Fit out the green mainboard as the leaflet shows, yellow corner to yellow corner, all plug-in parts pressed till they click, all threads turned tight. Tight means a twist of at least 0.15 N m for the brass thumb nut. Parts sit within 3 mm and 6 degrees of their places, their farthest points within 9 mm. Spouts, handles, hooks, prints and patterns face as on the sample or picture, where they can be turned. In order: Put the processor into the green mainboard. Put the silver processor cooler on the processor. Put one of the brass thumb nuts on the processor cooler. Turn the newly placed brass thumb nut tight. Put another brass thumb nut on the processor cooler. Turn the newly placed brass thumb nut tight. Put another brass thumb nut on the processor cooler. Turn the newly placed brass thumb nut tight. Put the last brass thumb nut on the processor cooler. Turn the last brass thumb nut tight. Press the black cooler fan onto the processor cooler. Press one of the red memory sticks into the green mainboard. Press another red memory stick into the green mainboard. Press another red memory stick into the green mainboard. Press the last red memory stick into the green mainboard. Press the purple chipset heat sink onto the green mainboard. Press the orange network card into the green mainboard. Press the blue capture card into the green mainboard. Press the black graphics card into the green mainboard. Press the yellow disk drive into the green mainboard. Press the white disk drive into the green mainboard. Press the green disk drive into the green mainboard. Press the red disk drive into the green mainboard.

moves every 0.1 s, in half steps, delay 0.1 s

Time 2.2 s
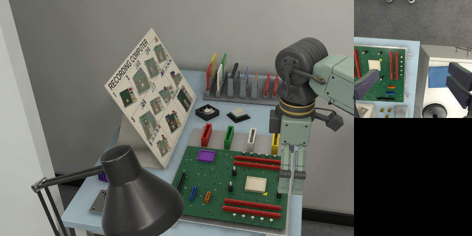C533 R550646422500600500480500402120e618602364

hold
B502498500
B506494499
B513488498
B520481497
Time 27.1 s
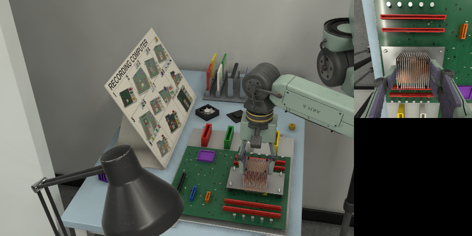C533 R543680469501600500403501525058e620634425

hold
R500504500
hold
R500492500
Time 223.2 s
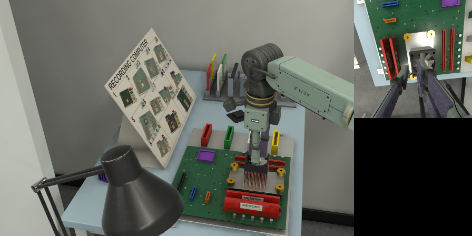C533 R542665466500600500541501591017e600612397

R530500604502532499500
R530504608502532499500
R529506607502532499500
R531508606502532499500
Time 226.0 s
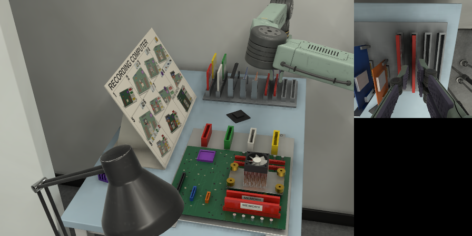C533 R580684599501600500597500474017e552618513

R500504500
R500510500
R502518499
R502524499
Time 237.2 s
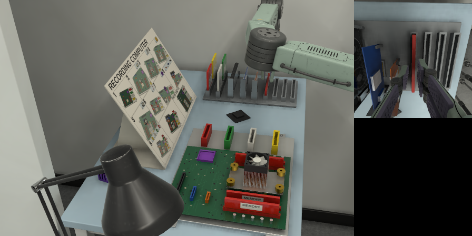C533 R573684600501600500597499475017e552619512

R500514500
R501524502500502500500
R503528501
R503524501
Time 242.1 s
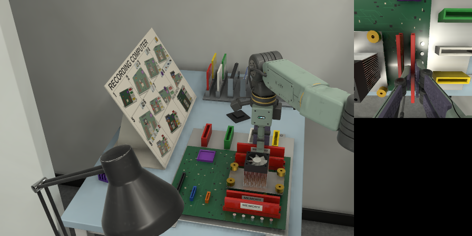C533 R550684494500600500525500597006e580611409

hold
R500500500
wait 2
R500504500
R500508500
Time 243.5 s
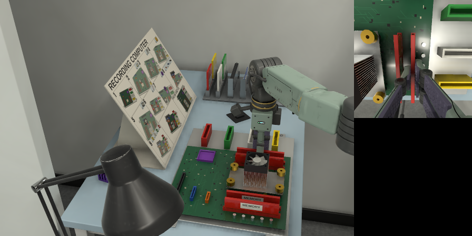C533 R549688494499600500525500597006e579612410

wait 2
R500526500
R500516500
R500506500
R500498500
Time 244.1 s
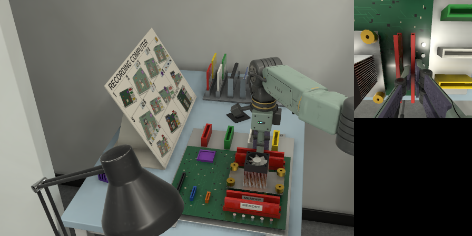C533 R549688494499600500525500597006e579612410

R500496500
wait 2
R500496500500500500510
R500496500500500500508
hold
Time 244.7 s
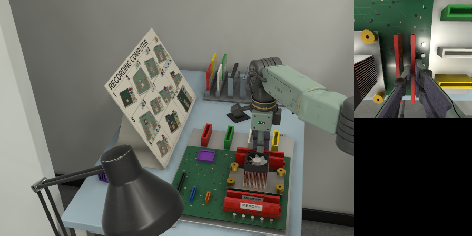C533 R549688494499600500525500597006e579612410

hold
hold
hold
R500494500
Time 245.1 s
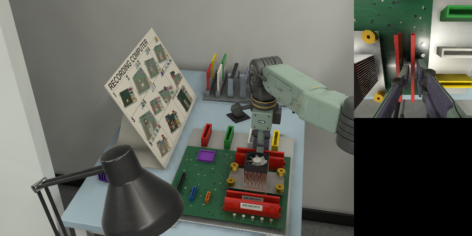C533 R549687494499600500525500597014e579612410

R502480499
R499466498
R500458500
R491462499
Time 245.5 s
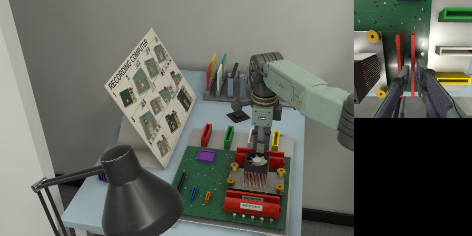C533 R550683494499600500525500597014e580610409

R473480497
R449494494
R423502488501502502500
R401504481502504506500
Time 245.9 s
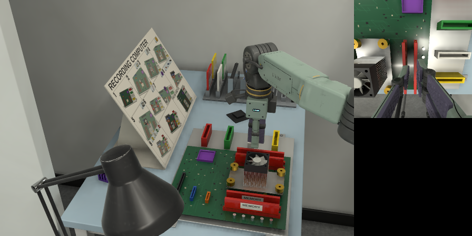C533 R546678494499600500526500597014e580608410

R393506476504504509500
R393506472502506512500e485524506
R393506470503506514500
R393506470504508516500
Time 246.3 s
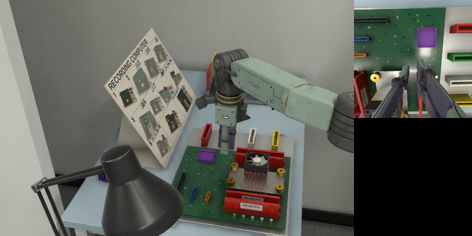C533 R522679488494600502529500596014e576612412

R392508468504508516500
R392508468504508518500
R391508470506508517500
R390508475506508517500
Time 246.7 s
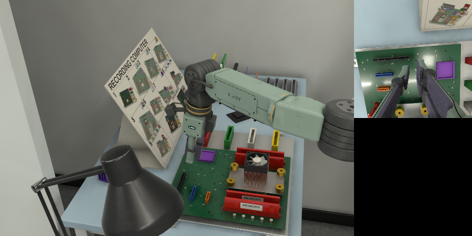C533 R499680482485599506534500594014e572617414

R390508479506508517500
R387508484504508518500
R388510493506508515500
R387510506506508515500
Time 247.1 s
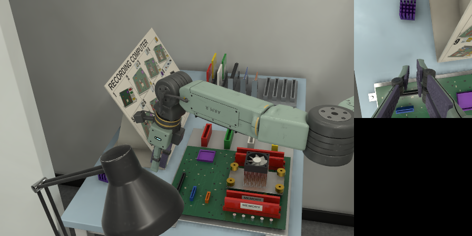C533 R475682477475596511540499592014e566623420

R393510521505506513500
R407508531502504510500
R427508534
R447508535500500504540
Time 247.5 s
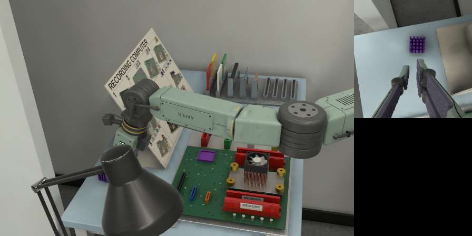C533 R453684480469594516544499590014e555628435

R455506538501500504540
R467508532501500504540
R481512522499500503536
R491510510
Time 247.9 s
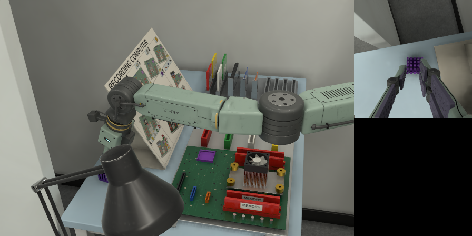C533 R443685487467593517544499590030e549630448

hold
hold
hold
hold
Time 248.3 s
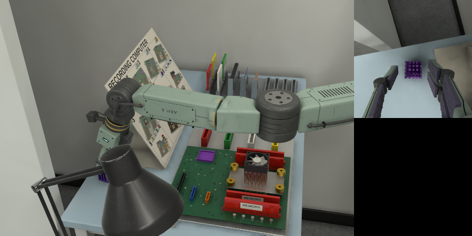C533 R442686489467593516544500590058e548631450

R499510503
R497520503
R497528503
R498532501500502500500
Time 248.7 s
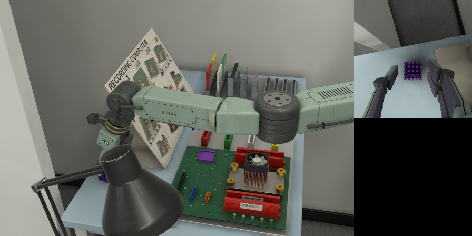C533 R442688489467593516544500590058e548632451

R500530500
R500522500
R500510500
R500504500
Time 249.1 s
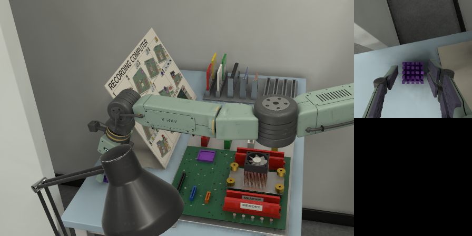C533 R441694489467593516545500589058e548635452

hold
R500500500500500500469
R500500500
hold
hold
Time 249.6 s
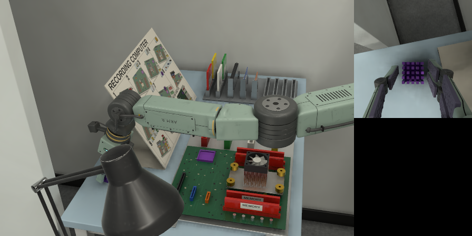C533 R441695489467593516545500589053e548635452

hold
hold
hold
hold
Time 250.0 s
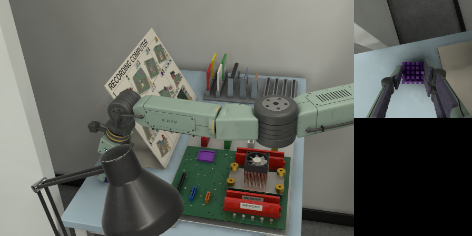C533 R441695489467593516545500589039e548635452

hold
hold
hold
hold
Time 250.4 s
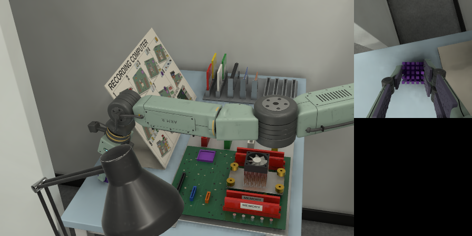C533 R441695489467593516545500589039e548635452

R500488500
R501472497
R511454489500508500500
R526446478502518499500
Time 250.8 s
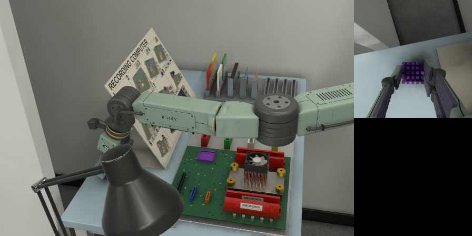C533 R442691489467593517546500589039e548634451

R552452468502532499500
R575464466500542500500
R596474472500552500500
R605484489501556497500
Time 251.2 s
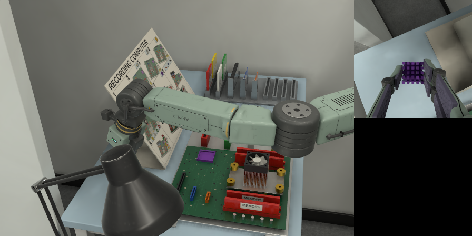C533 R454682482471593524566501575039e554630436

R613492505501558497500
R610496519501558497500
R609500530499558498500
R608504537499558498500
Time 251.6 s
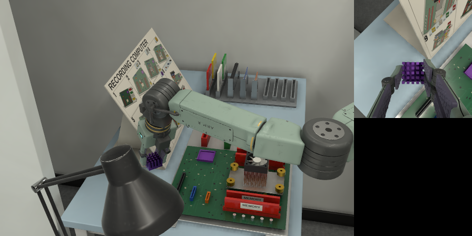C533 R477680484484593534591501542039e565631420

R606508544501558497500
R602508549501558497500
R592510553501554497500
R584512552501550497500
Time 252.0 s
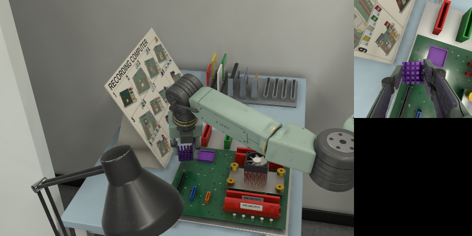C533 R499681493499593537600501501039e570634414

R566514544499540498500
R544514533499528498500
R522516518500516500500
R507520506
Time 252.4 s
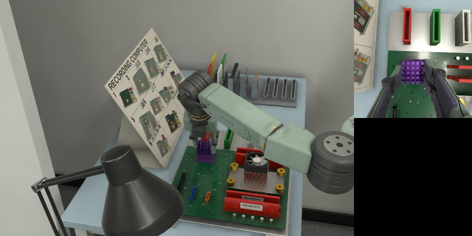C533 R512684501509593536597500476039e570636415

R501514502502500499500
hold
hold
hold
R500506500
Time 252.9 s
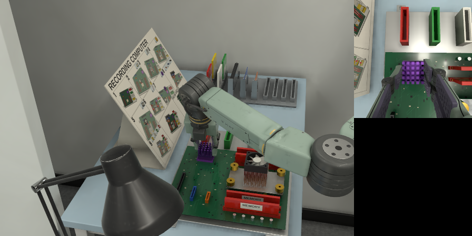C533 R512687502510593537597500475039e570638415

R500512500
R500516500
R500518500e501516502
R500522500
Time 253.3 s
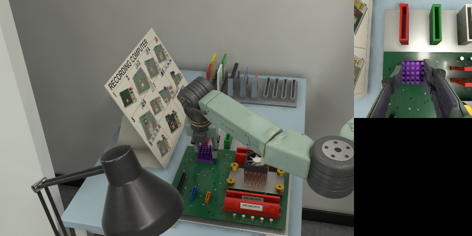C533 R512689502510593537597500475039e570639415

R500526500
R500534500
R500542500
hold
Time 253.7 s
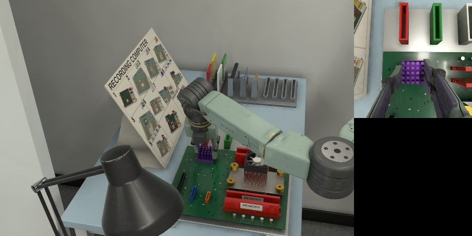C533 R512689502510593536597499475039e569640416

R500542500
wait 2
R500536500
R500528500
R500520500
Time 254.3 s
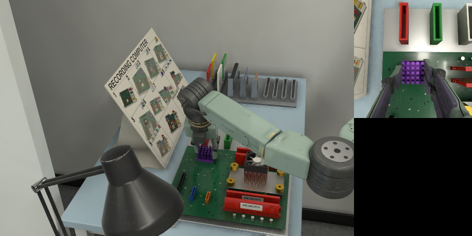C533 R512689502510593536597499475039e569640416

R500510500
R500502500
R500496500
hold
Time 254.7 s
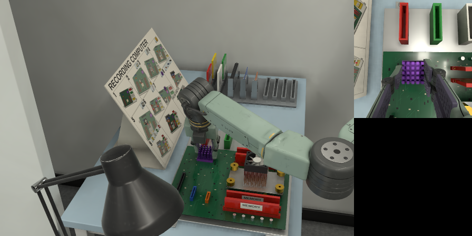C533 R512689502510593536597500475039e570640415

R500496500
hold
hold
R500506500
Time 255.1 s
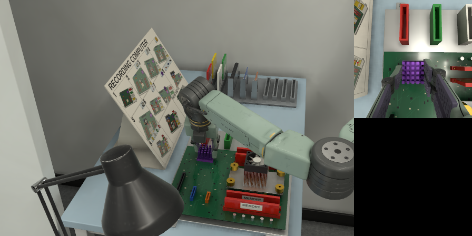C533 R512689502509593537597500475039e570640415

R500512500
R500518500
R500524500
R500532500
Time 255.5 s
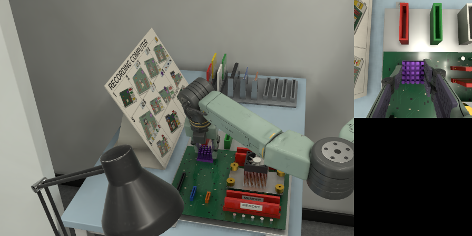C533 R512689502510593536597500475039e570640415

R500538500
R500546500
R500550500
R500552500
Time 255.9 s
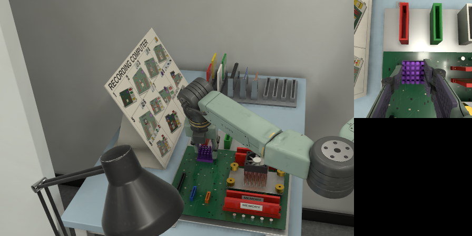C533 R512689502510593536597499475039e569640416

hold
R496506501500500500500
hold
hold
hold
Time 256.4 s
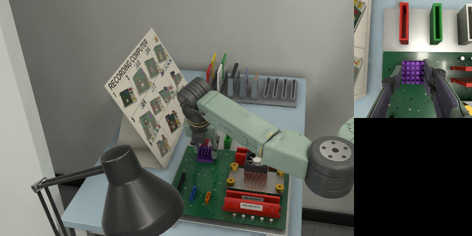C533 R512689502511593536597498475039e569640416

hold
R497506499
R497504499
R500502500
hold
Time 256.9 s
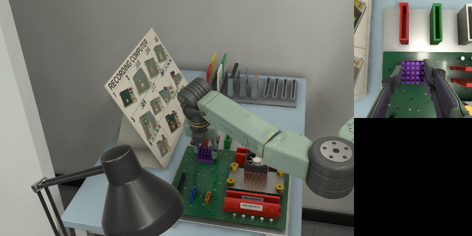C533 R512689502511593536597499475039e569640416

R500498500
hold
hold
hold
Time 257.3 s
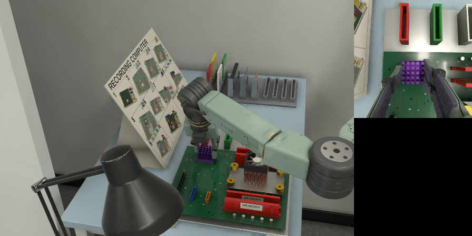C533 R512689502510593536597499475039e570640416

hold
hold
R500496500
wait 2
R500500500
hold
R500500500500500500511
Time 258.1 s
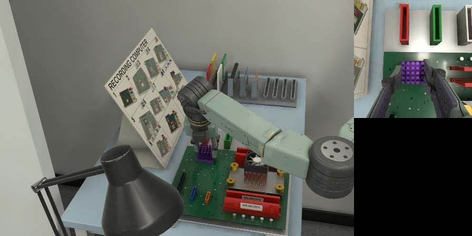C533 R512688502510593536597499475039e569639416

hold
hold
hold
hold
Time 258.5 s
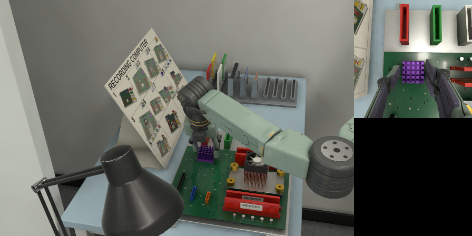C533 R512688502510593536597499475049e569639416

R500492500
R500480500
R500474500
R500472500
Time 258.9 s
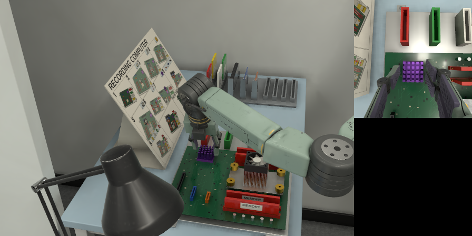C533 R512686502510593536597499475050e569638416

R500480500
hold
hold
R500502500499500498460
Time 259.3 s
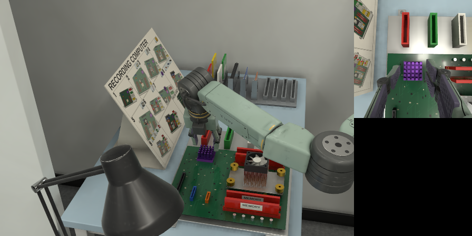C533 R512682502510593536597499475050e569636416

R500502500500500500460
R500500500500500500460
R500500500500500500460
R500500500500500500464
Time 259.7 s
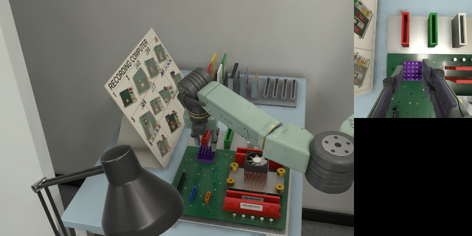C533 R512682502510593536597499475032e569636416

hold
hold
hold
hold
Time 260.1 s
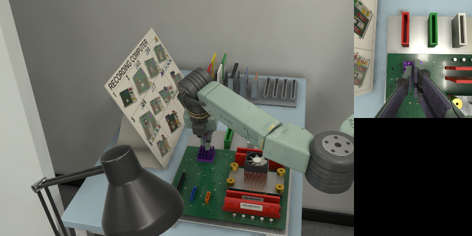C533 R512683502510593536597499475000e569636416

hold
R500502500
R500508500
R500512500
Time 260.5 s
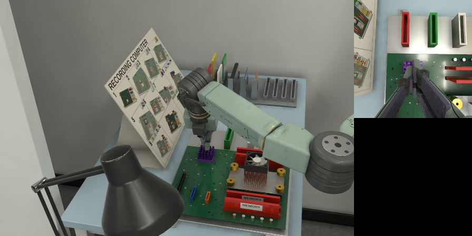C533 R512683502510593536597499475000e569636416

R500516500
R500518500
R500520500
R499526503
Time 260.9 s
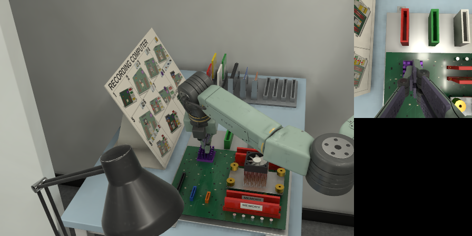C533 R512685501510593536597499475000e569638416

R499534503
R499540503
hold
hold
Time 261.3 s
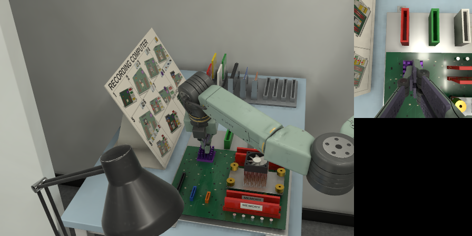C533 R512685501510593536597500475000e569638416

R499532503
R499524503
R499510503
R499496503
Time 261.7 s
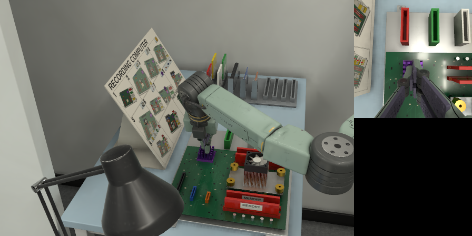C533 R512685501510593535597499475000e569637416

R499488503
R501484502503500501540
R502488499500500500540
R500496500500500500540
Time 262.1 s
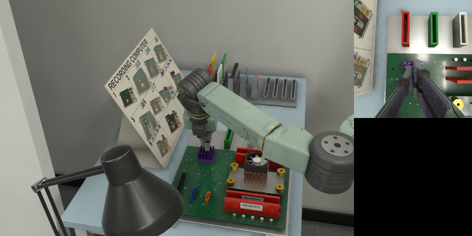C533 R512683502510593536597499475002e569637416

R498500501500500500540
R500500500500500500537
hold
hold
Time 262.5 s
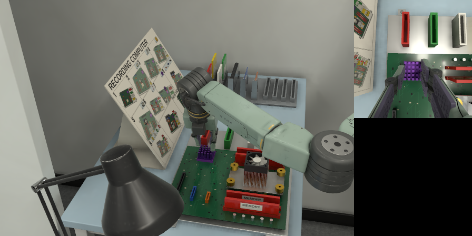C533 R512683502511593536597499475035e569636416

hold
hold
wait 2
R500506500
R500514500
